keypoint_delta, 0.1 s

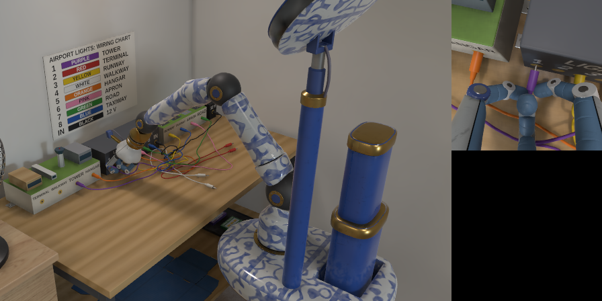R -344 940 1604, -47 87 18, 73 26 64, 14, tips 0 -6 131, 14 11 133, 18 -10 95. Base. Camera 960, 2 46 89, 100 -4 0

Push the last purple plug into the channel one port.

R499500501510504508490497491t500504497i498496498m500500501 B500500500
